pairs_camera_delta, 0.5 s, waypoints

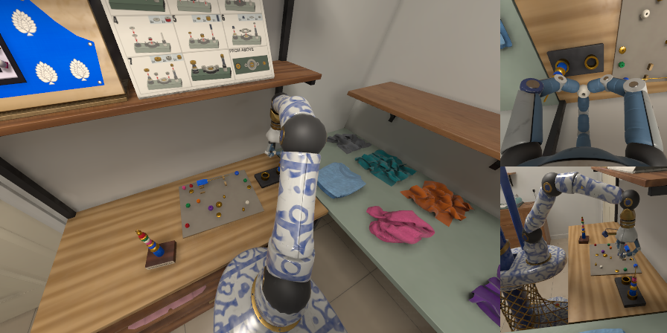R 116 -60 806, 0 72 69, -97 -16 17, 15, tips 0 -16 132, 13 7 132, -14 8 132. Base. Camera 1500, 0 -72 -69

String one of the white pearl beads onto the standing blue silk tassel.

position x=+56 y=-47 z=+43 rotation rx=+0.3 ry=+0.1 rz=-0.1 grip=-15 thumb thumb_x=+0 thumb_y=+2 thumb_z=-1 index index_x=-4 index_y=-2 index_z=-2 middle middle_x=+4 middle_y=-2 middle_z=-2 | base forward=+0 left=+0 turn_left=+0.0
